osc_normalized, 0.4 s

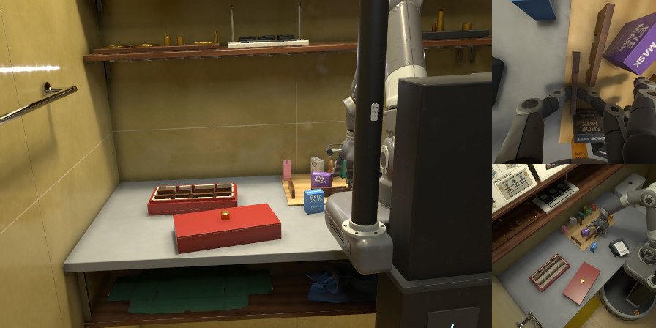R 491 -27 55, 8 0 -100, 100 -3 8, 4, tips 0 -15 175, 30 111 168, 0 13 177, -30 111 168. Camera -865 492 606, 95 -11 -31, -13 -99 -4

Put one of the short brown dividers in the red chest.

[0.022, 0.124, 0.345, -0.010, 0.007, 0.083, 1.00, 0.000, 0.000, 0.000, 0.000, 0.000, -0.002, 0.000, 0.000, 0.000, 0.000, -0.061, 0.034]
